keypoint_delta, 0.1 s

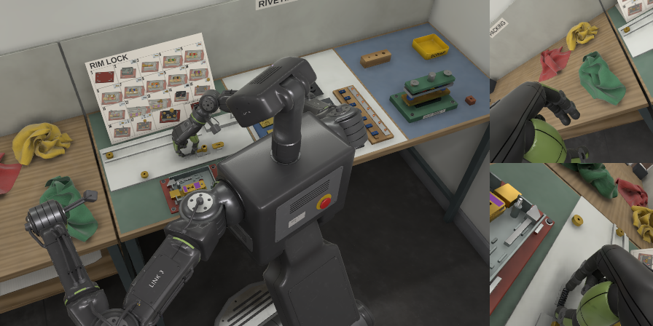R -232 1326 1175, -1 100 0, -93 -1 -36, 14, tips 15 25 125, 15 63 125, 6 44 73, -10 40 65, -21 39 59. L -481 1069 692, 0 100 1, 60 0 -80, 36, tips 15 -21 125, 24 -72 126, 6 -72 126, -10 -40 66, -22 -39 60. Base. Camera 2169, -2 76 65, 100 2 0

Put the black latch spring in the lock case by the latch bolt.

R500502500487499494512499504t500512497i501493498m500500497r500500497l501500497 L500500500502500497497500504i500500500m500500500r500500500l500500500 B500500500
